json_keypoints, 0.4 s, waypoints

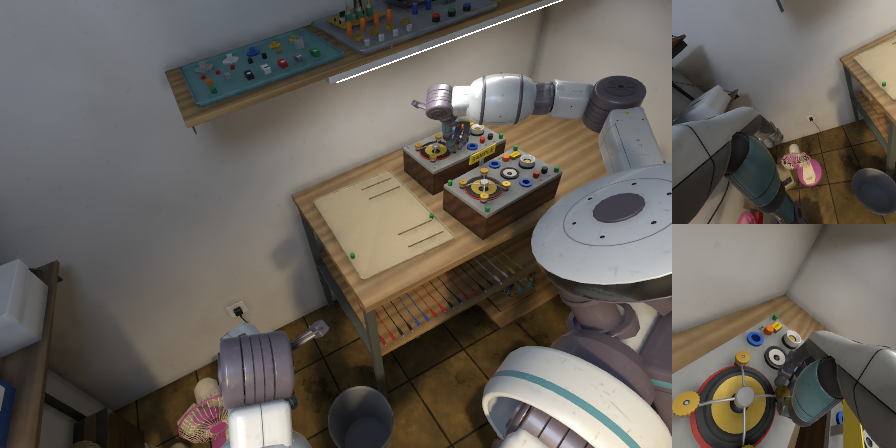R 761 -521 140, 1 1 -100, -11 -99 -1, 11, tips 16 43 152, 34 75 154, 9 74 154. L 513 457 292, 0 0 -100, -100 0 0, 119, tips 21 14 152, 30 -130 154, 6 -130 154. Base. Camera 130 503 944, 59 -42 -69, -69 -71 -16
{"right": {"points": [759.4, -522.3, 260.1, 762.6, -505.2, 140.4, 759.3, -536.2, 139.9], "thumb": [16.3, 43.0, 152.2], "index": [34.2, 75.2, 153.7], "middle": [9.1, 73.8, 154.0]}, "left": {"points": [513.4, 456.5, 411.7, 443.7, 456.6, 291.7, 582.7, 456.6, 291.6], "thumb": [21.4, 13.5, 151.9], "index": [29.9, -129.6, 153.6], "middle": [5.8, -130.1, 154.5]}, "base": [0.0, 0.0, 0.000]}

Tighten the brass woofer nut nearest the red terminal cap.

{"right": {"points": [762.2, -521.6, 260.9, 767.0, -512.4, 140.9, 757.9, -530.7, 140.9], "thumb": [27.3, 66.5, 144.0], "index": [32.2, 65.5, 150.7], "middle": [7.6, 62.0, 148.7]}, "left": {"points": [513.4, 456.1, 411.8, 443.8, 456.1, 291.8, 582.8, 456.1, 291.7]}, "base": [-0.1, 0.0, 0.000]}
